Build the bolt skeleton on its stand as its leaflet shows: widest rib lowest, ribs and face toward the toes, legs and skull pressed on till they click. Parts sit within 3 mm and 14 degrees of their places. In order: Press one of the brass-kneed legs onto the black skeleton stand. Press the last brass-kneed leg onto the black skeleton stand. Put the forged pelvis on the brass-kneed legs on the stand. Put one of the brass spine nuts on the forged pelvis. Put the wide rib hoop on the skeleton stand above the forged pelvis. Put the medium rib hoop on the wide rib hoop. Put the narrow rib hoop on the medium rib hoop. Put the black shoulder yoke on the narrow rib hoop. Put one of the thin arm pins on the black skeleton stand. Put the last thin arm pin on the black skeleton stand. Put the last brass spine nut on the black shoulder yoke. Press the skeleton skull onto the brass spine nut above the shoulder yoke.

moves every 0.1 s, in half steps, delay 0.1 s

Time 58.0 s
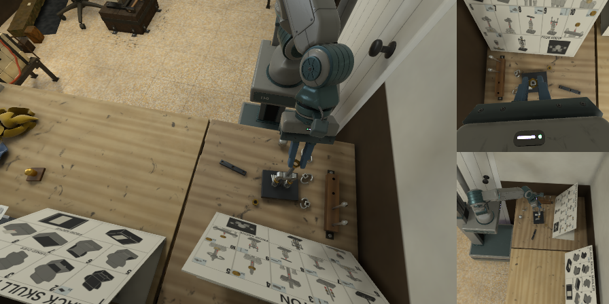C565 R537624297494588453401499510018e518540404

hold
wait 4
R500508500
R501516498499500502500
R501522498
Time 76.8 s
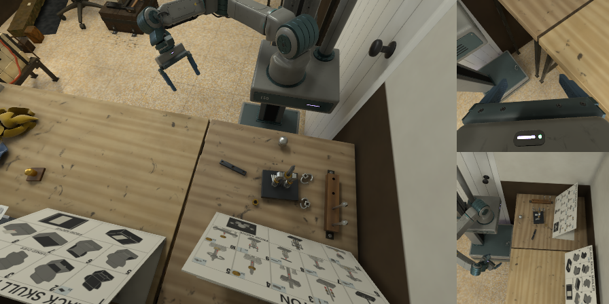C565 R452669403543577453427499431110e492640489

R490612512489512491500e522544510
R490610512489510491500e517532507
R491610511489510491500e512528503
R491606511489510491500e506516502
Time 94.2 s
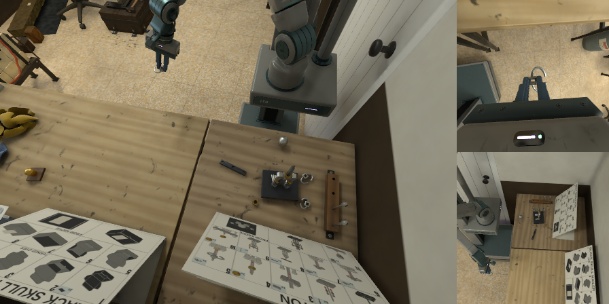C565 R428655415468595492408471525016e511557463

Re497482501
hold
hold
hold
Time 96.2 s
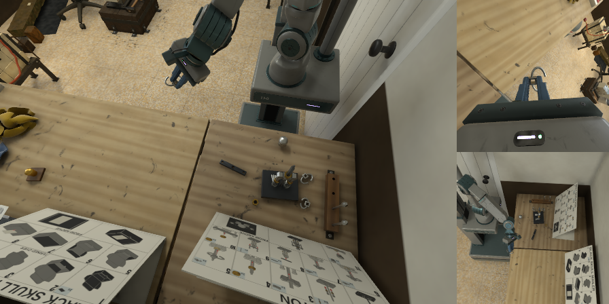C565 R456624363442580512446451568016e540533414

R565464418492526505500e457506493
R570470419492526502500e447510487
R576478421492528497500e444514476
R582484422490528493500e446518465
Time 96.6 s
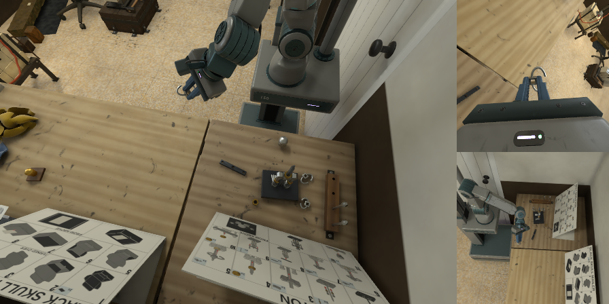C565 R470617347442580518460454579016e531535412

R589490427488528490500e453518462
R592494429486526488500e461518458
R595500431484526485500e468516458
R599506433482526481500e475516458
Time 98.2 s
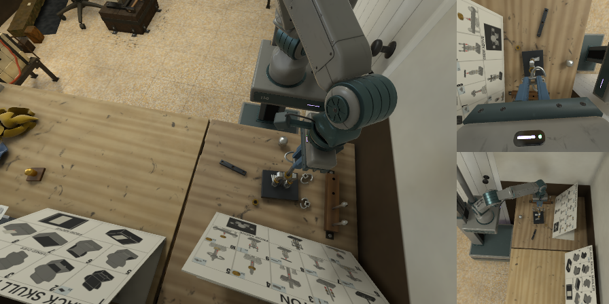C565 R537624299489599500510501600016e519546381

hold
hold
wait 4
R498508499502500501500
R497516498
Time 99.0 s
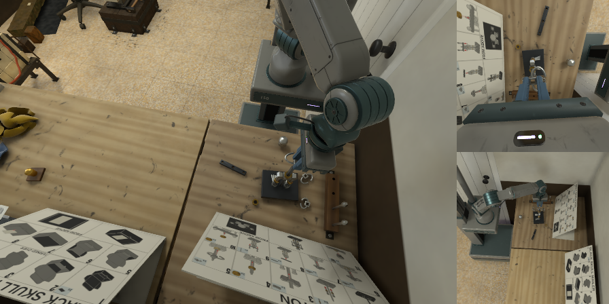C565 R537624299489599500510501600016e519546381

R497520498
R497518501
R499518502
R500520500
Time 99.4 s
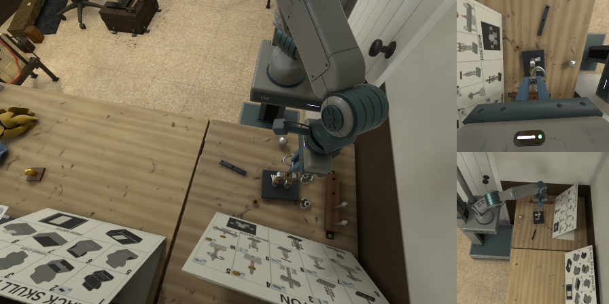C565 R537628299488599501510500600016e518547379

hold
hold
hold
R499520502
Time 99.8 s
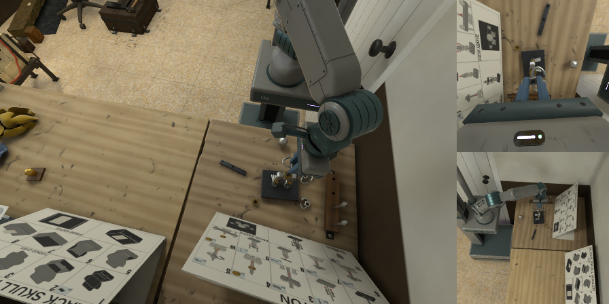C565 R537630299488599501510500600016e518548379

R500540500
R500552500
R500550500
R500540500
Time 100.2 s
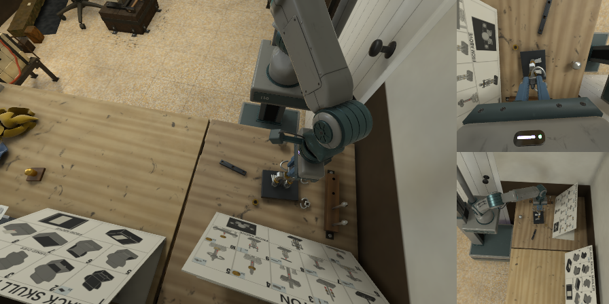C565 R537639299488599501509500600016e516550376

R500528500
R500514500
R502504501
Re496504499
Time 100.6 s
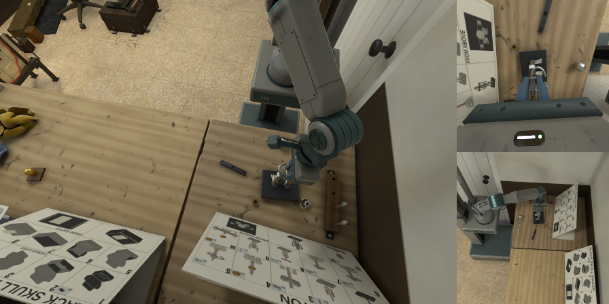C565 R537643299488599501509500600016e516551375

hold
hold
hold
R500500500500502500514
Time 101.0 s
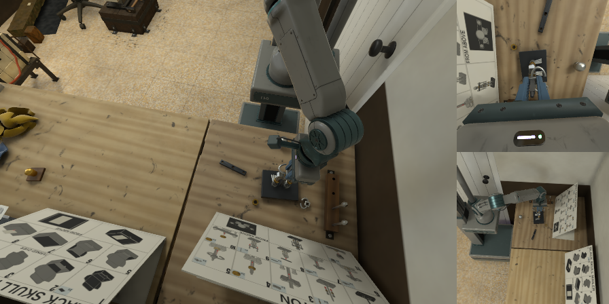C565 R537643299488599501509500600016e515551375

R500500500500502500508
hold
hold
hold
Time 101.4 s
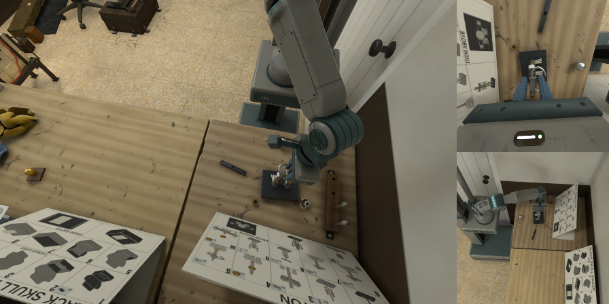C565 R537643299488599501510500599024e515551374

hold
R502474501
R504448501500498500500
R512432503499494502503
R520446506499488504510
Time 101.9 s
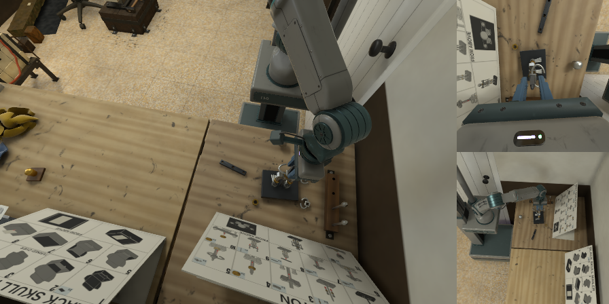C565 R538635299488599501509500600027e518549377

R532488509500478507500
R543534514500468507506
R548562515500464507500e504510479
R547568516499464509504e503512473
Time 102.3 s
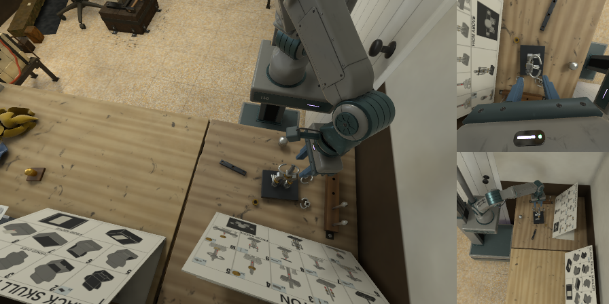C565 R545638301483599498490500599040e520548377

R543570514498464511500
R542572513496464509503
R542572513497462508500
R539574514497464508500
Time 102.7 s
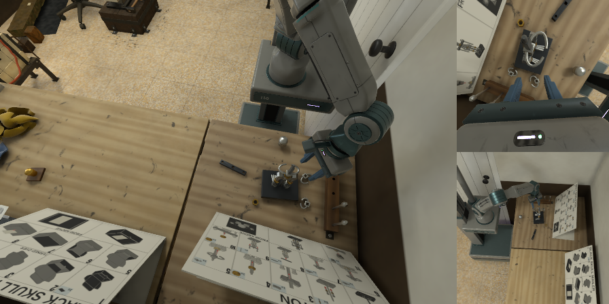C565 R554652304478597491465500594047e522551370

R536576511497466508500e510524459
R532576509496470507500e508528455
R520568506498480503500
R509554504499490502503
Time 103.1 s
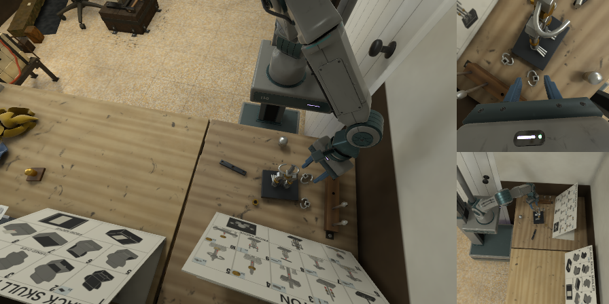C565 R560667305476596485446500584047e524556361

R503532502
hold
hold
hold
hold
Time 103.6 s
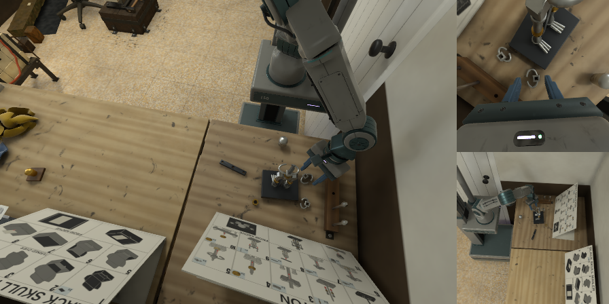C565 R561671306476596484445500584050e525558359

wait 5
R500512500
R498526499
R500534500
R501530498500502500500
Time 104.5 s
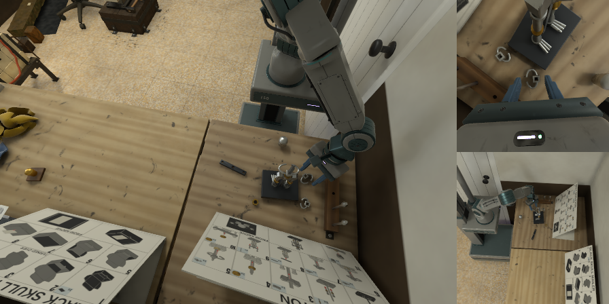C565 R561674305476596485445500584050e525560356

R502518501
hold
hold
hold
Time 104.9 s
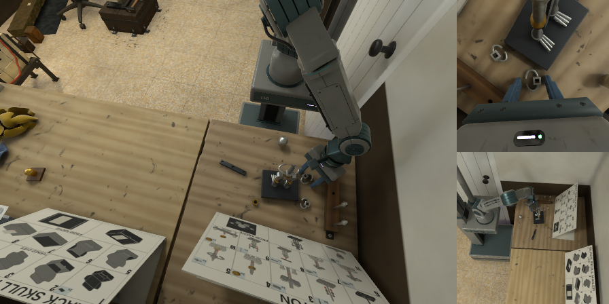C565 R561678306476596485446500584050e525561355

R498500499500500500460
R498500499500500500460
R500500500500500500460
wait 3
R500498500500500500490
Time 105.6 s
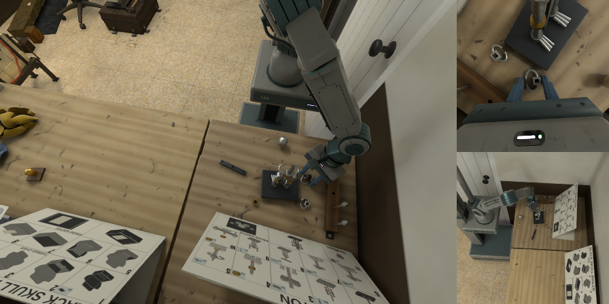C565 R561678306476596485446500584032e525561355

R500498500500500500490
R500500500500500500490
hold
hold
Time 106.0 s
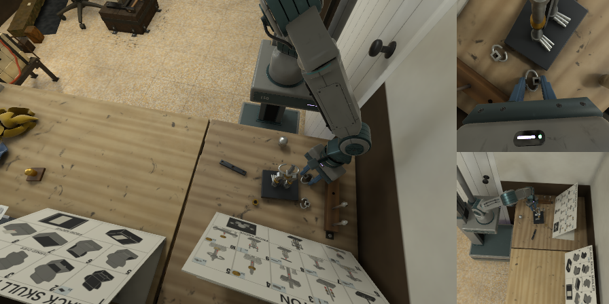C565 R561677306476596485446500584032e525561355

hold
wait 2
R498472499500496500500
R498446499500490500500
R497436498500478500500e485468545
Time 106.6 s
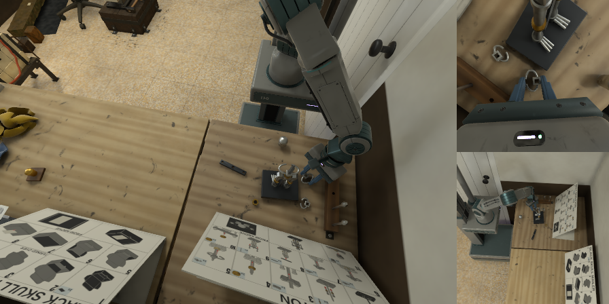C565 R561672305476596484444500583032e525558358

R495448497500468500500e480476542
R493458496500462500500e478482538
R495464497500460500500
R497466498500460500500
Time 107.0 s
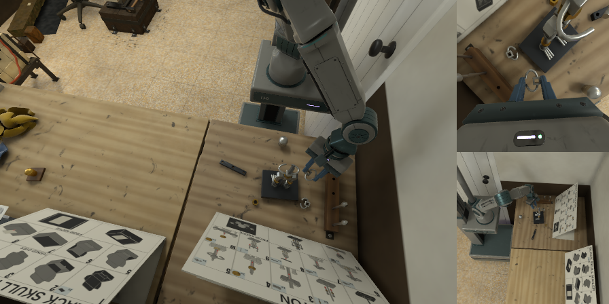C565 R560663305480596479425499567032e521554366

R495468497500460500500
R495466497500460500500
R495466497500460500500
R495466497500460500500
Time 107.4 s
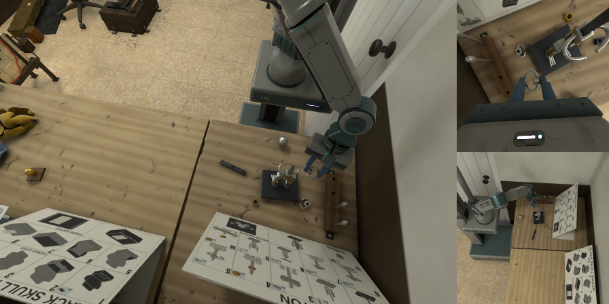C565 R559657304487596475410499543032e517552373

R495468497500460500500
R495468497500460500500
R497466498500460500500e459510523
R496466499500460500500
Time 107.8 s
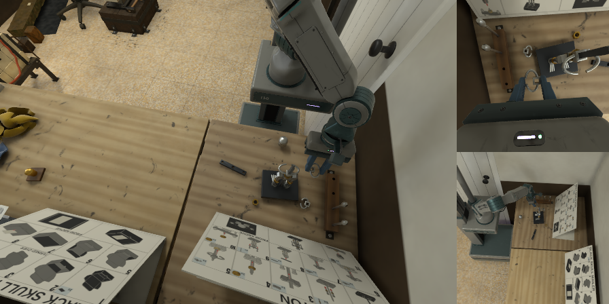C565 R558650304494596472401498517032e510552378

R496468499500460500500
R497468498500460500500
R496468499500460500500
R492468497500460500500
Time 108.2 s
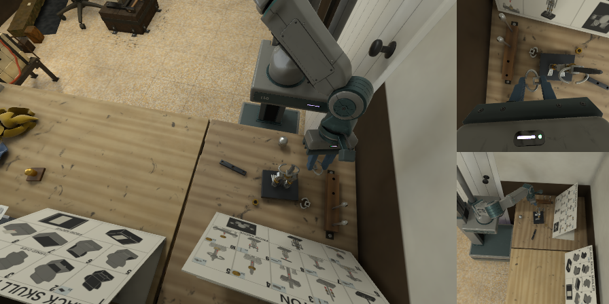C565 R557643304501596472401498489032e502556382

R489470498500462500500
R489472498501462498500
R488474497500460500500
R483474496500460500500
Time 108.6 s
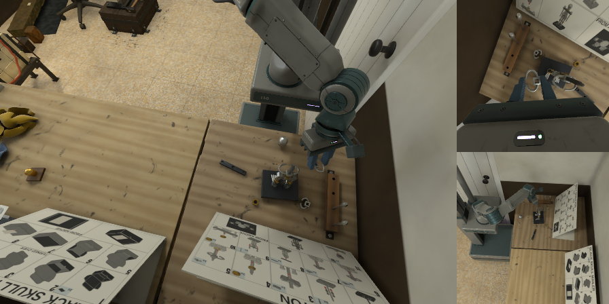C565 R555638303509596474407498463032e494562383

R483476496500460500500
R482476498500460500500
R481476497500460500500
R481478497500460500500
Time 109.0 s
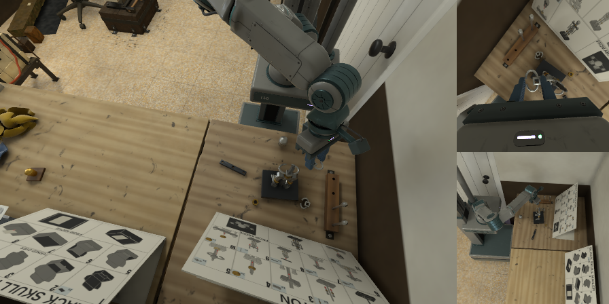C565 R551633303516596477421498438032e487569384

R479478496500460500500
R476480496500460500500
R476478496500460500500
R476480496500460500500
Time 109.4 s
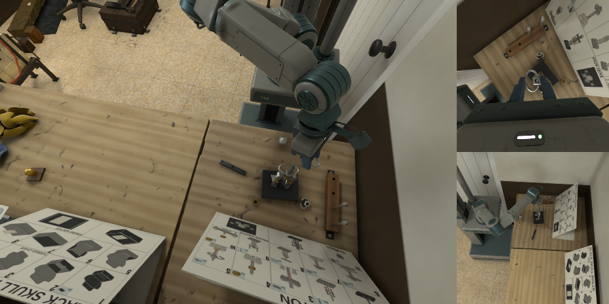C565 R547629302521596483441499419032e482576382

R476480496500460500500
R473482497500460500500
R473482497500460500500
R474482495500460500500
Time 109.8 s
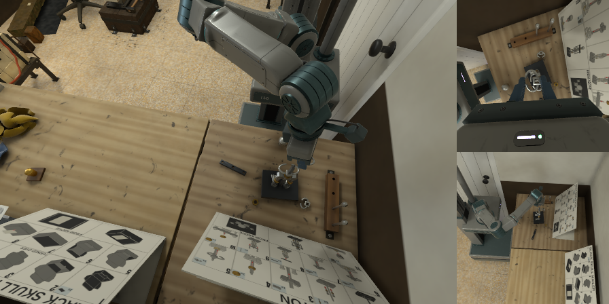C565 R542625301525596490466499406032e479582380

R476486496500462500500
R479500496500468500500
R484514499500476500500
R491516499
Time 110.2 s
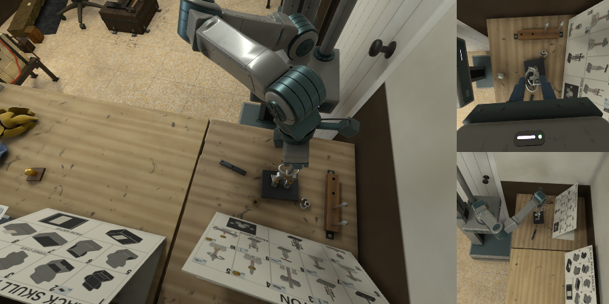C565 R538624301527596496488499401032e478586377

hold
hold
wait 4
R500508500501500503500
R500516500e496512495
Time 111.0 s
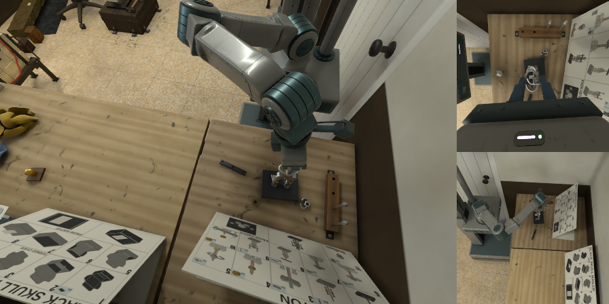C565 R537625301527596496489499401032e478587377

R502520501e496514495
R500520500
R500520500
R500518500
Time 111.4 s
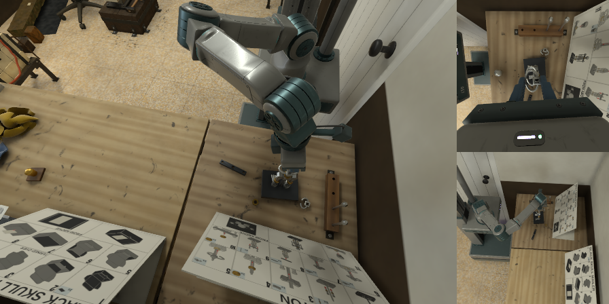C565 R537629301526597497490499401032e477589376

R500512500
hold
hold
hold
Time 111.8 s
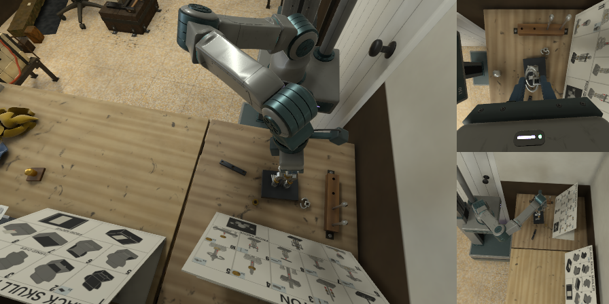C565 R537631301526597497489499401032e477590377

R500514500
R500530500
R500540500
R500538500
R500530500
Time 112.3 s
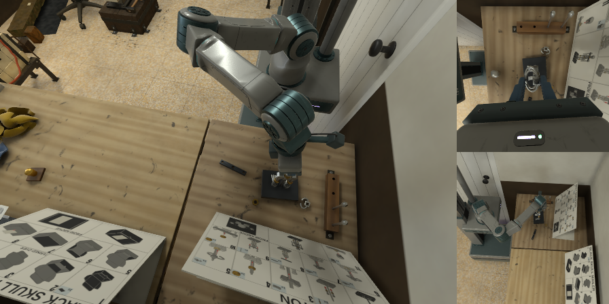C565 R537637301526597497490499401032e475593376

R500520500
R500510500
R500504500
hold
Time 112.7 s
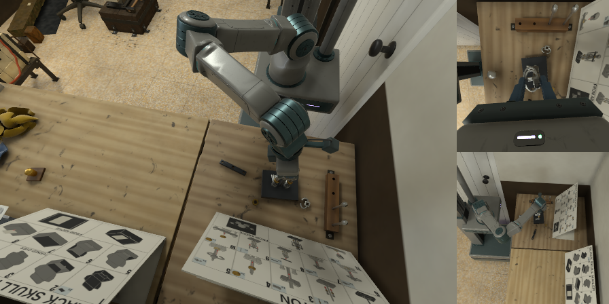C565 R537641301526597497490499401032e475594376

hold
R500500500500500500515
R500500500500500500509
hold
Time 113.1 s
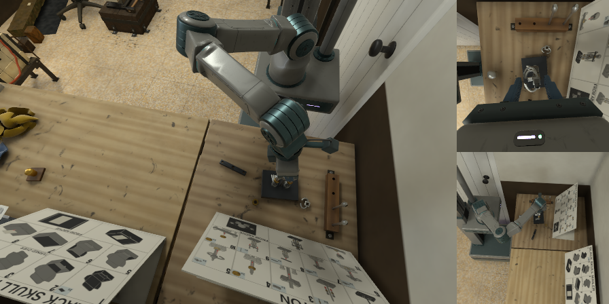C565 R537641301526597497490499401041e475594376

hold
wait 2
R494474501
R493450500500500500503
R509446487501504506500
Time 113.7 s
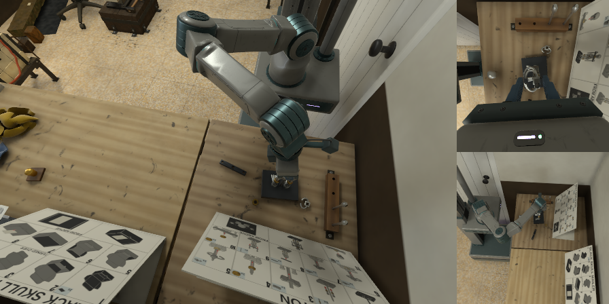C565 R537638301526596497490499401041e476592377

R534466470502510511504
R559502450504516519500e560466434
R568534447505522522504e568476422
R565566452506524523500e568490422
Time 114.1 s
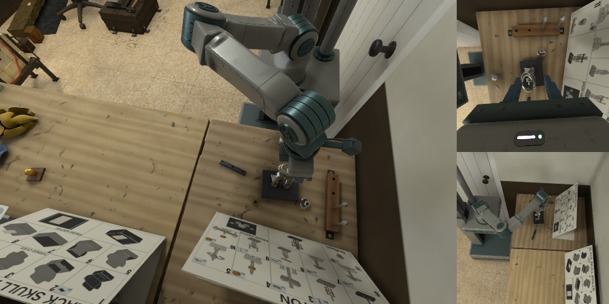C565 R544634294517599497482500402052e486585366

R552584460506524523500e562498431
R535600473506522523500e553512437
R525604480505522522503e546520444
R518606488504518519500e540530450
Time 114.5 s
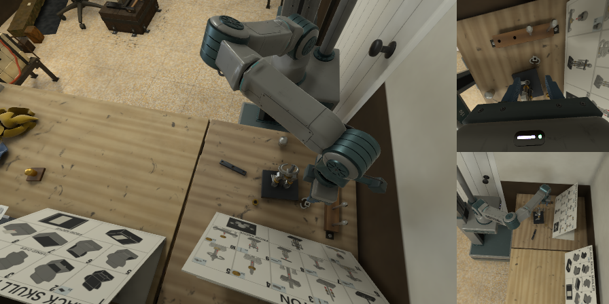C565 R553651286501600500466500406055e497587352

R514598490503516517500e534534455
R507582493503510509500
R503560495501506506500
R500534500
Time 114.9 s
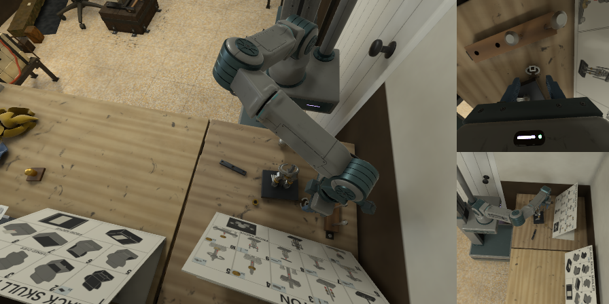C565 R556669284491600503457499410055e502593345

hold
hold
hold
hold
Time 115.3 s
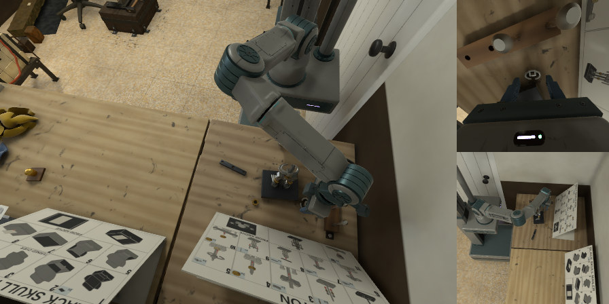C565 R556672285491600503457498410055e502594345

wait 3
R500512500
R501524498
R501532498
R500530500501502498500
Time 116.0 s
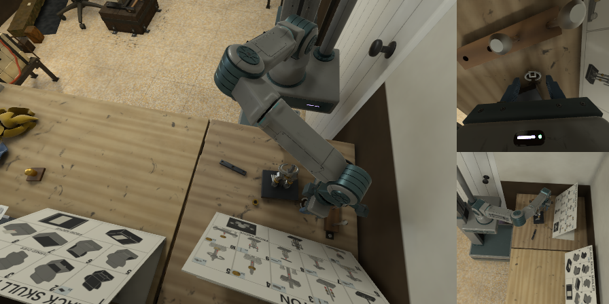C565 R556675284491600503457499410055e502595344

R499520502
R500508500
hold
R502498501500500500460
